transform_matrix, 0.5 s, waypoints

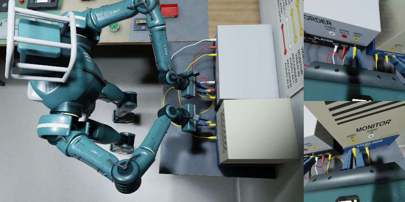R 588 -126 140, 76 1 -65, 2 -100 0, 11. L 587 17 146, 77 -1 -64, -1 -100 0, 10. Base. Camera 482 -385 1239, -11 30 -95, 99 4 -10
right matrix: 0.646 0.017 0.763 0.588 0.009 -1.000 0.015 -0.126 0.764 -0.003 -0.646 0.140; gripper: 0.011
left matrix: 0.639 -0.013 0.769 0.587 -0.005 -1.000 -0.013 0.017 0.769 0.005 -0.639 0.146; gripper: 0.010
base: 0.000 0.000 0.000

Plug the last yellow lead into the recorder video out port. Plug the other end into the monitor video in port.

right matrix: 0.647 0.044 0.761 0.600 0.023 -0.999 0.038 -0.128 0.762 -0.007 -0.648 0.141; gripper: 0.000
left matrix: 0.639 -0.011 0.769 0.601 -0.003 -1.000 -0.011 0.018 0.769 0.005 -0.639 0.146; gripper: 0.000
